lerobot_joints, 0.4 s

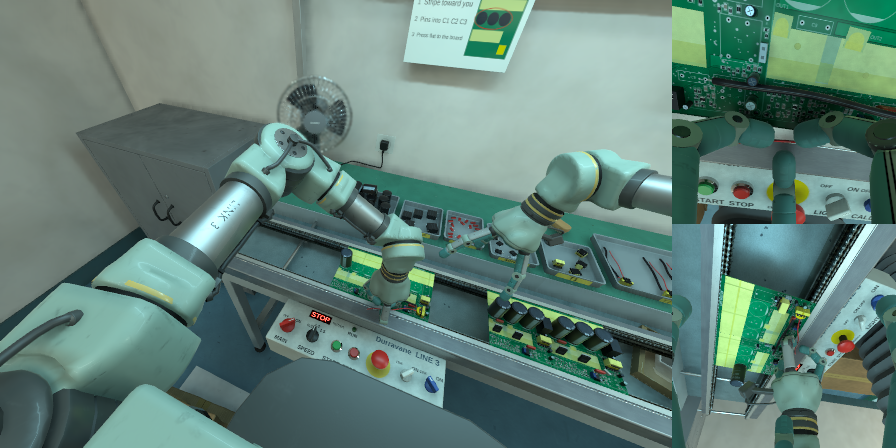R joints 103 30 -113 81 -79 79 27, 551 -92 244, -11 31 -95, -98 15 16, 142, tips 0 -82 146, 71 41 147, -71 41 146. L joints 96 10 -128 95 -103 64 15, 464 72 75, -2 0 -100, 64 -77 -1, 17, tips 0 17 133, 14 -8 133, -14 -8 132. Torso joints 365. Base. Head 22 42. Camera 105 74 679, 68 26 -68, 38 -93 3
{"right_j1.pos": 102.9, "right_j2.pos": 30.3, "right_j3.pos": -113.1, "right_j4.pos": 80.8, "right_j5.pos": -78.8, "right_j6.pos": 79.1, "right_j7.pos": 27.5, "right_grip.pos": 100, "right_thumb_x.pos": 0.0, "right_thumb_y.pos": -82.2, "right_thumb_z.pos": 146.3, "right_index_x.pos": 71.0, "right_index_y.pos": 41.1, "right_index_z.pos": 146.8, "right_middle_x.pos": -70.9, "right_middle_y.pos": 41.1, "right_middle_z.pos": 146.5, "left_j1.pos": 96.1, "left_j2.pos": 9.7, "left_j3.pos": -128.4, "left_j4.pos": 95.5, "left_j5.pos": -103.4, "left_j6.pos": 63.7, "left_j7.pos": 14.8, "left_grip.pos": 12, "left_thumb_x.pos": 0.0, "left_thumb_y.pos": 16.7, "left_thumb_z.pos": 132.6, "left_index_x.pos": 14.3, "left_index_y.pos": -8.4, "left_index_z.pos": 132.6, "left_middle_x.pos": -13.8, "left_middle_y.pos": -7.9, "left_middle_z.pos": 132.2, "t1.pos": 364.9, "forward.pos": 0.0, "left.pos": 0.0, "turn_left.pos": 0.0, "pan.pos": 22.1, "tilt.pos": 42.1}

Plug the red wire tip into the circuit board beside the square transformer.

{"right_j1.pos": 102.9, "right_j2.pos": 30.2, "right_j3.pos": -113.1, "right_j4.pos": 80.7, "right_j5.pos": -78.8, "right_j6.pos": 79.2, "right_j7.pos": 27.5, "right_grip.pos": 100, "right_thumb_x.pos": 0.0, "right_thumb_y.pos": -82.3, "right_thumb_z.pos": 146.3, "right_index_x.pos": 71.6, "right_index_y.pos": 41.3, "right_index_z.pos": 146.7, "right_middle_x.pos": -70.9, "right_middle_y.pos": 41.6, "right_middle_z.pos": 147.0, "left_j1.pos": 95.6, "left_j2.pos": 9.7, "left_j3.pos": -128.5, "left_j4.pos": 95.1, "left_j5.pos": -103.6, "left_j6.pos": 63.3, "left_j7.pos": 14.7, "left_grip.pos": 12, "left_thumb_x.pos": 0.0, "left_thumb_y.pos": 16.8, "left_thumb_z.pos": 132.6, "left_index_x.pos": 13.9, "left_index_y.pos": -8.8, "left_index_z.pos": 132.0, "left_middle_x.pos": -14.1, "left_middle_y.pos": -8.0, "left_middle_z.pos": 132.4, "t1.pos": 365.2, "forward.pos": 0.0, "left.pos": -0.1, "turn_left.pos": 0.0, "pan.pos": 22.0, "tilt.pos": 42.1}
